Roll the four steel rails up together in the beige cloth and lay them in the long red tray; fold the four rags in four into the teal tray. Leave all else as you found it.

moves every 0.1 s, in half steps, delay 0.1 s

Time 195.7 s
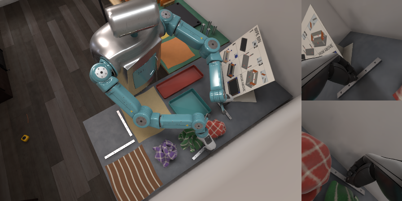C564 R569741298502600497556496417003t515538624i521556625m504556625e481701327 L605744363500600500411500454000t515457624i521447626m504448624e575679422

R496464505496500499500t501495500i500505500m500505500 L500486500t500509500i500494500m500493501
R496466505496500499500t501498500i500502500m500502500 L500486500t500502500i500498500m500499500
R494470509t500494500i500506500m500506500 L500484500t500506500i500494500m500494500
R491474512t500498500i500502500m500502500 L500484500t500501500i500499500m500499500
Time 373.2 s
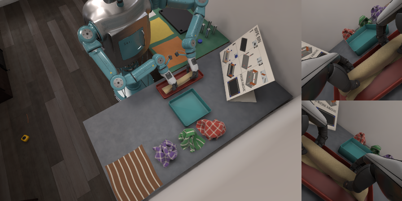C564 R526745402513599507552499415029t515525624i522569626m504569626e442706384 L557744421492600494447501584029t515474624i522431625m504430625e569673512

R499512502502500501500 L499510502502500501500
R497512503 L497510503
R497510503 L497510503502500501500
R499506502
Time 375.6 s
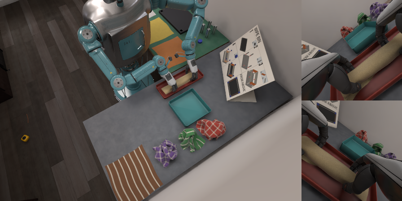C564 R525748402512599508552501415043t515518625i521577625m504576625e441707385 L557747422491600495447499585046t515483624i521423626m504422625e569674511

hold
hold
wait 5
R499498502t500497500i500502500m500503500 L499498502t500503500i500498500m500498500
R499496504m500502500 L497496503
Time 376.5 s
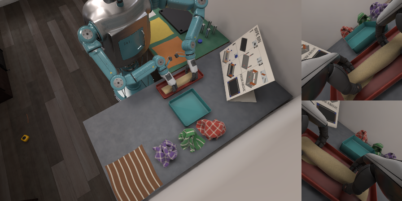C564 R525748402512599508552501415045t515517624i521577625m504577625e441707385 L557747422491600495447499585047t515484624i521422626m504422625e569674511

R499494504t500495500i500505500m500505500 L497494503t500505500i500495500m500495500
R497492503t500498500i500502500m500501500 L497492503t500502500i500498500m500498500
R499488502t500496500i500504500m500504500 L497488503t500504500i500496500m500496500
R499482502t501498500i500501500m500502500 L500482503i500498500m500498500
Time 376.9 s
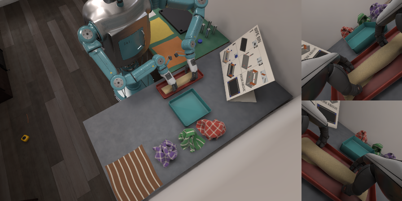C564 R525747403512599508552500415053t515513625i521581625m504581625e442707385 L557746423491600495447499585055t515488624i521418626m504418625e569673512

R499478504t501496500i500503500m500504500 L500478503t500504500i500497500m500497500
R499476502t500498500m500502500 L499476502
R499470502t500497500i500503500m500503500 L499470502t501503500i500497500m500497500
R499464502e508482491 L500464500i500498500
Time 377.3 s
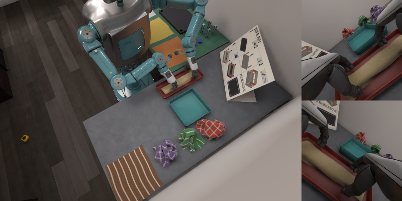C564 R525743403512599508552500415059t515510625i521583625m504584625e442706385 L556742423491599495446500584061t515491624i521416626m504416625e569672513

R500452500e512476489 L500452500
R500440500e514474491 L500440500
R500432500e518472492 L500432500
R500434500e519464487 L500434500
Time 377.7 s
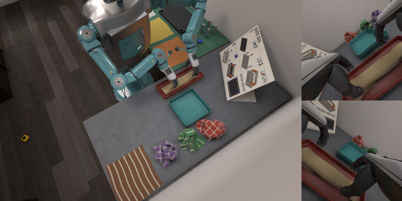C564 R525730403512599508552500415062t515508625i521585625m504586625e446700382 L556730423491600495446500584065t515493624i521414626m504413625e570665515

R500458500e512470489 L500458500
R502484501
hold
hold
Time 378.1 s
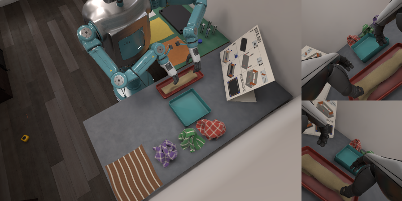C564 R525723404512599508552500415062t515508625i521585625m504586625e447696381 L556722423491600495447500585065t515493624i521414626m504413625e570663516

L500500500
hold
B501498499
B506491497
B513481493
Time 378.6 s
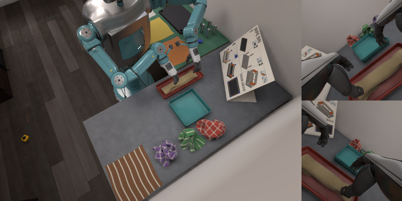C564 R525723403512599508552500415062t515508625i521585625m504586625e447696381 L556723423491600495447499585065t515493624i521414626m504413625e570663515

B520472489
B525464486
B529457484
R498500499 B532452482
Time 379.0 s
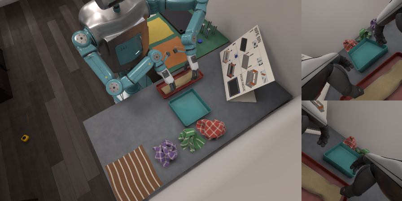C564 R517723383512599507549500413062t515508625i521585625m504586625e437696361 L549723402491599495450500587065t515493624i521414626m504413625e566663490

B534449481
B535448481
B535449481
B533452482
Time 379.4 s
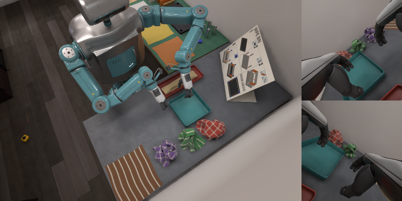C564 R503723352513599507544501410062t515508625i521585625m504586625e422696334 L536723368491600496455499589065t515493624i521414626m504413625e558663455

B529456483
B525462486
B520470489
B514480492
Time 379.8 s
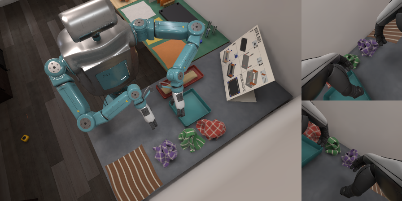C564 R491723329513599507540501408062t515508625i521585625m504586625e411696318 L525723344491600497459499591065t515493624i521414626m504413625e552663434

B508489495
hold
hold
hold
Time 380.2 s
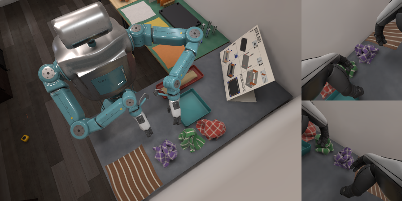C564 R486723321513599506538501408062t515508625i521585625m504586625e407696311 L521723335491600497461499592065t515493624i521414626m504413625e549663425

hold
hold
R469502471499498502500t500501500i500499500m500499500 L472502478501498498500t500498500m500501500
R436504444498494503500t500502500i500498500m500498500 L443502455499496497500t500493500i500503500m500502500
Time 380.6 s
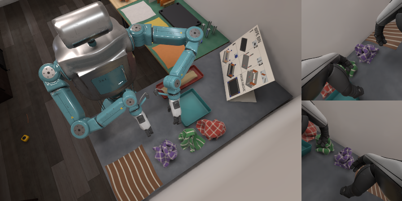C564 R486723321513599506539500408062t515508625i521585625m504586625e404696310 L521723335491600497460499592065t515493624i521414626m504413625e549663422

R421506427498494503500t500504500i500496500 L427504443500496496500t500498500i499500500m500501500
R422504428498494503500t500502500i500498500m500498500e406492462 L429504444500494496500t500493500i500504500m500503500e474504406
R425504432498494503500t500504500i500497501e404488469 L432502446499494497500t499500500i500501500m500502500e468502407
R423504431496494502500t500508499i500495500m500496499e404486476 L432502446499496497500t500497500i500502500m500501500e462504413
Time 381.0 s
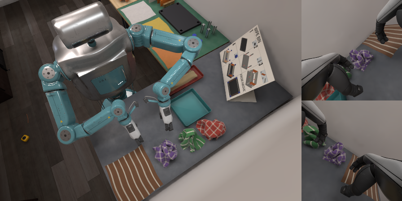C564 R472724308511599505542500409057t515511625i521582625m504584625e389696304 L508723325493600497457500590059t515489624i521415626m504415625e545665407

R421506430497494505500t500501500i500499500m500499500 L431504445499496497500t500490499i500506499m500504499e457506417
R423506431497494505500t500505500i500496500m500497500 L431504445499496497500t500501500i500500499m500501500e450506417
R431508429498494503500t500498500i500501500 L438508445500496496500t500496500i500503500m500503500e446508424
R439512427498494503500i500499500 L447512441500496496500t500503500e443510432
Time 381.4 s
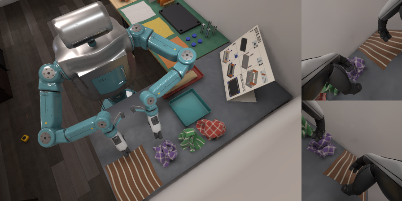C564 R453726291508600503547499412049t515516624i521579625m504581625e364692300 L491724312496600497454501589050t515484624i521419625m504418625e533666385

R450518424498496503500t500498500i500501500m500499500 L459520434499494497500t500498500i500503500m500501500e444514439
R461526422497496505500t499500500 L470528432499494497500t500494500i500505500m500501500e442518445
R475534416496496502500t500501500i500499500m500499500 L484534427499496497500t500499500i500501500e442522452
R486538413496496502500m500498500 L496540422499498497500t500502500i500501500m500502500e440524456
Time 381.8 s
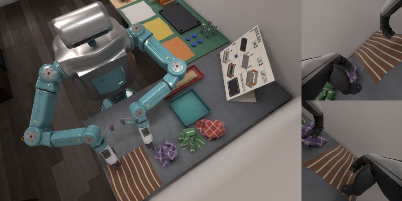C564 R444729277505600501550499413050t515514624i521579625m504580625e356690300 L484728300498600497451501587047t515482624i521422625m504419625e523668375

R496544412498498503500t500504500i500497500 L506548419499496497500m500503500
R507548413496498502500t500502500i500498500m500498500 L514550417499496497500t500501500
R509546418496498502500t500504500i500498500 L516548421499496497500t500497500i500502500m500499500
R507542424496498502500t500499500i501500500 L515546427t500492499i500504500m500501500e412542471
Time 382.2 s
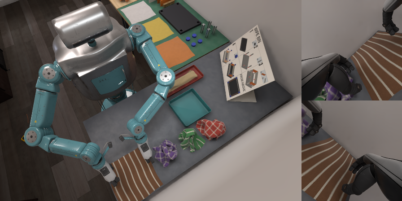C564 R442740255502600500552498415045t515517624i521577625m504577625e360691300 L484739280500600499448501585046t515484624i521423625m504422625e505676364

R507530443t500499500 L512534446498498499500t500501500i500500501e426534480
R504516474 L508518476t500502500i500499500
hold
R502498501i499500500 L503500499
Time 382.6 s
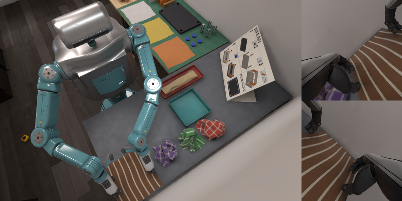C564 R443745246501600499553498415045t515517624i522577625m504577625e364692300 L486745271500600499447501585043t515481624i521424626m504423625e494680361

Lt500501500
hold
hold
R502500501
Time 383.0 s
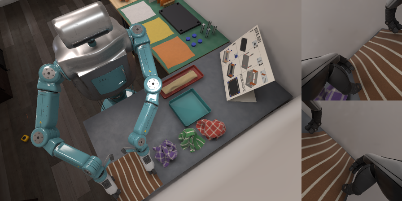C564 R443745246502600498553498415045t515517624i521577625m504577625e364692300 L486745271501600498447502585045t515483624i521424625m504423625e495681362

R503500502 L502500501
hold
hold
hold
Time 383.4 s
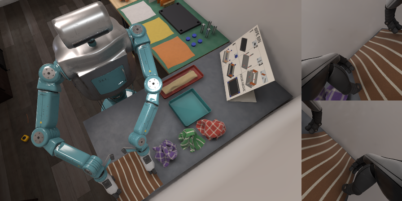C564 R444745246502600498553498415045t515517624i521577625m504577625e364692300 L487745271501600498447502585045t515483624i521424625m504423625e495681362

R498510499 L500510500
R498522499 L499520502
R500524500 L499524502
R500520500 L500520500
R500514500 L500514500
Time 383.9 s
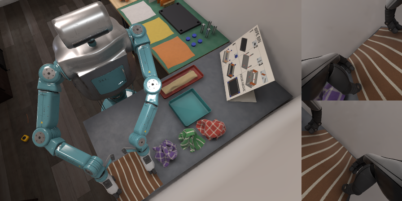C564 R443748246502600498553498415045t515517624i521577625m504577625e364693300 L486748272501600498447502585045t515483624i521424625m504423625e494682362

R500510500 L500510500
R500508500 L500510500
R499508502 L500510500e492512502
R500510500 Le493512503
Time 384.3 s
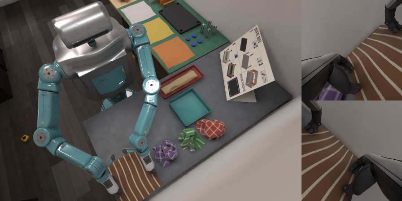C564 R443750246502600498553497415045t515516624i521577625m504577625e365694301 L486750272501600498447502585045t515483624i521424625m504423625e492684362

hold
hold
Lt501501501
Rt501502500i500498500m500498500 Lt500499501i500501500m500502500
Rt501504500i500497500m500499500 Lt501495500i500503500m500501500
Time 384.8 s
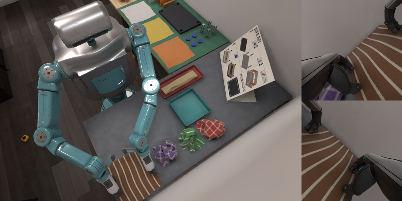C564 R443750246502600498553498415045t515516624i521576625m504577625e365694301 L486750272501600498447502585044t515483624i521424625m504423625e492684362

Rt501502500i500499500m500499500 Lt501489498i500507499m500503499
Rt501505500i500497500m500499500 Lt501486498i500509499m500504500
Rt501502500i500499500m500498500 Lt501487498i500508499m500505500
Ri500498500m500499500 Li500506499m500504500
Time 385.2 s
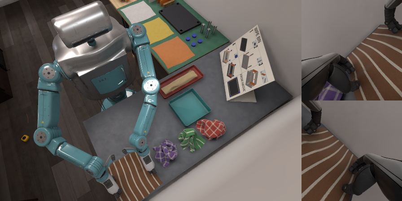C564 R443750246502600498553498415042t515518624i521574625m504575625e365694301 L486750272501600498447502585029t515473623i521431624m504427624e492685362

Rt501508499i500495499m500497499 Lt500497500i500503500m500503500
Rt501501500i500499500m500499500 Lt500501501
Rt501506500i500496500m500498500 Lt500503501i500500501
Rt500499501i500503501m500500501
Ri501500500 Lt500504501i500499500
Rt500504500i500497500m500498500 Lt500505501i500497500m500499500
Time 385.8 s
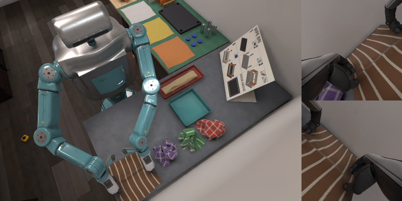C564 R444750246502600498553498415037t515521624i521572626m504573625e365694301 L486750271501600498447503585023t516470623i521434625m504431624e492685362

Rt501507499i500494499m500497499 Lt500507502i500495501m500498501
Lt500508502i500495501
Rt500499500i500503500m500501500 Lt500509502i500496501m500498501
R498508499m500501501 Lt500509501i500497500
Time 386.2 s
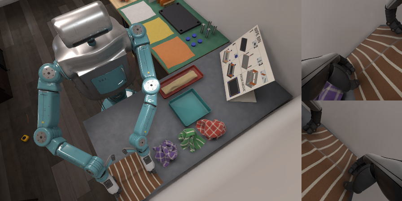C564 R443750246502600498553498415028t515525623i521567625m504571625e365694301 L486750271501600498447503585029t515473624i521429625m504429625e492685362

Rt500495501 Lt500509501
Ri500502500 Lt500509501m500499500
Rt500499501i500499500m500499500 Lt500503501i500501500
Rt500505499i500495499m500498499 Lt500496500i500504500m500502500
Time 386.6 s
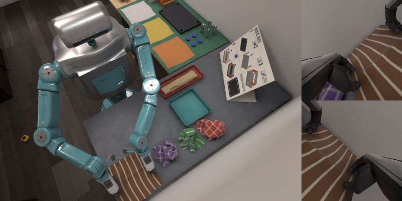C564 R444750246502600498553497415032t515524624i521571625m504571626e365694301 L487750271501600498447502585034t515477624i521428625m504428625e492684362

Rt500510499i500492499m500496499 Lt501490498i500507499m500504499
Rt500510498i500493499m500496499 Lt501487497i500508498m500505499
Rt501511498i500493499m500495499 Lt502486497i500508498m500505499
Ri500495499m500496499 Lt501491498
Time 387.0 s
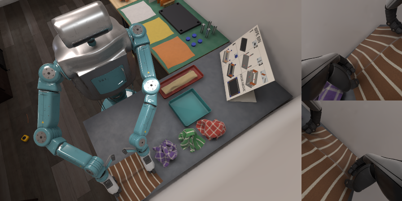C564 R443751246502600498553498415016t516534622i521563624m504567624e365694301 L486751271501600498447502585016t516465622i521435624m504433624e492685362

Rt500501500i500498500m500497500 Lt500497500i500503500
Rt500498501i500501500 Lt499501501i500500501
Rt499496502i500502501 Lt499503502i500499501
Rt499496502i500503501m500500501 Lt499504502m500501501
Rt499494502i500503502m500500501 Lt500502501
Rt500499500i500501500 Li500500501m500502501
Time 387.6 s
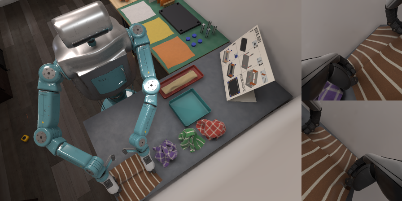C564 R443751246502600498553497415014t516535623i521562624m504565625e365694301 L487751271501600498447503585012t516463622i521438624m504435624e492685362

Rt500504499i500497499m500498499 Lt500501500i500501500m500502500
Rt500506498i500495498m500497499 Lt500496499i500503499m500503499
Rt501508498i500494499m500496499 Lt500494499i500504499
Rt501509497i500494498m500496499 Lt501491497i500506498m500503499
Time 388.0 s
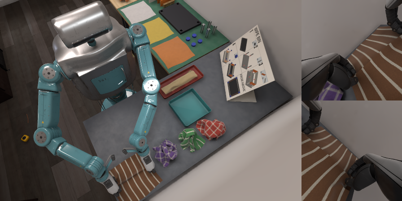C564 R443751246502600498553497415010t516537622i521560624m504564624e365694301 L487751271501600498447503585009t516462622i521439624m504438624e492685362

Rt501507498 Lm500503500
Rt500506499i500497499m500498500 Lt501492498i500506499m500503500
Rm500498500
Ri500496499 Lm500503500
Rt500505499i499495499m500497500 Lt501493497i499506498m500503499
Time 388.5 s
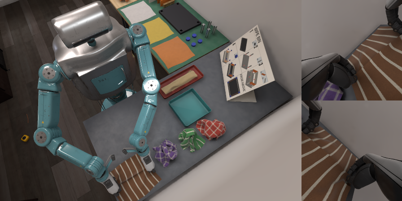C564 R443751246502600498553497415001t516543621i521558624m504560624e365694301 L486750271501600498447503585003t516459622i521442624m504440624e492685362

Rt500505498i499494499 Lt501492497i499507498m500504499
Rt500506498
Rt500507498i500493498m500497500
Rm500497499
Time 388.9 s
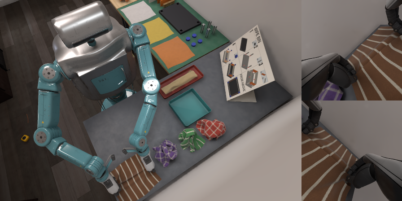C564 R443751246502600498553497415000t516543622i521557624m504559624e365694301 L486750271501600498447503585001t516458622i520442624m504442624e492685362

hold
Rt500508497i500492497
Lm500503499
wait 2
R498496499 L500498500i500507497
R498488499 L500490500
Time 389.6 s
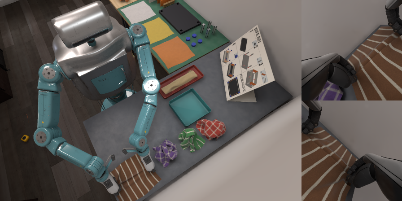C564 R443750246502600498553497415000t516543622i522557624m504557624e365694301 L486750271501600498447502585000t516458622i520443624m504443624e492685362

R500478500 L502480501i500507498
R500474500 L501474503t500493498
R500466500 L501468503
R500460500 L501462503t500492498m500501500
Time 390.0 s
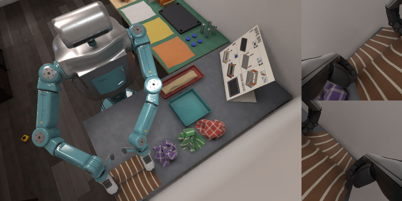C564 R443746246502600498553497415000t516543622i522557624m504557624e364693300 L486746272501600498447502585000t516457622i521444624m504444623e494683362

R501454503 L501454503i500507498m500502500
R501450503 L501448506t501492497
R501446506498500499500e492474490 L499446509499500497500t501492497i499509497m500502500
R501446510497500498500 L500446512498500496500t501492497i499509497m500502500
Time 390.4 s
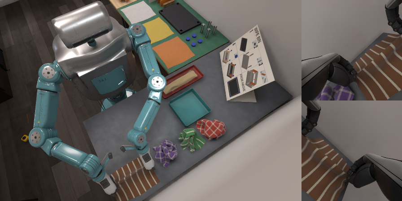C564 R444734247502600498553497415000t516543622i522557624m504557624e362688298 L487734273502600497447503585000t516455622i521443625m504446623e501678363

R498444515495500497500 L497444517495500497500
R497442520492500495500 L496442521492500495500t501491497e540470511
R495440523490500494500 L496440526490500494500e539468513
R495446523490500494500 L496446526490500494500i499509497m500501500e534474514
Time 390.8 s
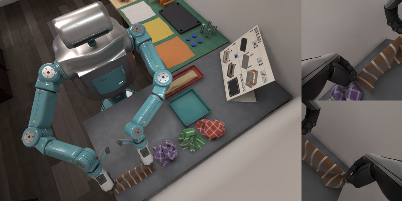C564 R443722251506599491552490416000t516543622i522557624m504557624e358684298 L486722277506599491447510584000t516455622i521443625m504447624e509672365

R496466514493500496500 L497466517493500496500i499510496
Lt501491496m500502499
R500500500
hold
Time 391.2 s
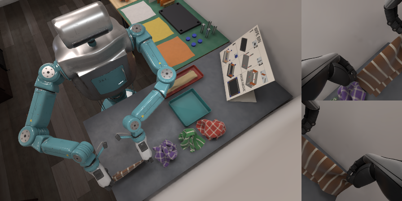C564 R443717252508599488552486416000t516543622i522557624m504557624e356683298 L486717279507599488447514584000t515455622i521443625m504448623e511670366

L500500500
hold
hold
hold
